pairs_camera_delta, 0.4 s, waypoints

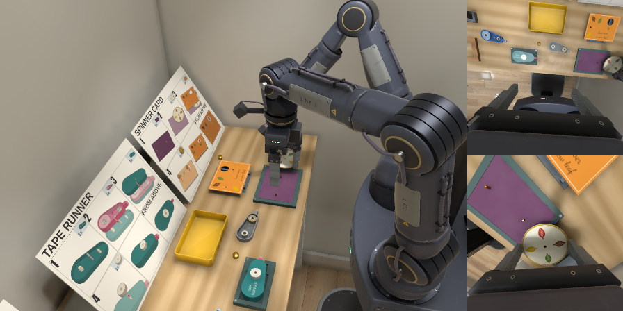R 175 3 1411, 6 77 63, -57 -49 65, 94. L 106 20 964, 5 77 63, 25 -62 74, 110. Base. Camera 955, -5 -77 -63

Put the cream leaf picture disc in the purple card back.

R: position x=-14 y=+22 z=-29 rotation rx=+1.7 ry=+26.1 rz=+22.0 grip=-4 | L: position x=+0 y=+0 z=+0 rotation rx=+0.1 ry=+0.0 rz=+0.0 | base forward=+0 left=+0 turn_left=+0.0
